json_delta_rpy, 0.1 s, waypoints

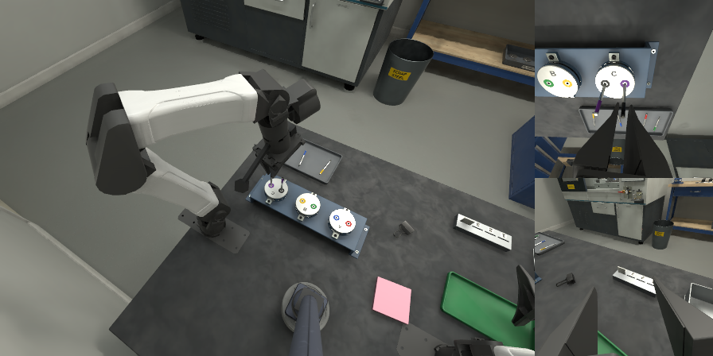R 283 -369 128, 80 53 -27, 58 -81 14, 75. L 220 212 114, 24 -5 -97, 22 98 1, 14. Camera -99 36 633, 48 28 -83, 51 -86 0

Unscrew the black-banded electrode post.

{"right": {"position": {"x": -0.1, "y": -0.1, "z": 0.0}}, "left": {"position": {"x": -0.8, "y": -0.4, "z": 0.1}, "rotation": {"roll": 0.0, "pitch": 0.2, "yaw": -11.7}}}
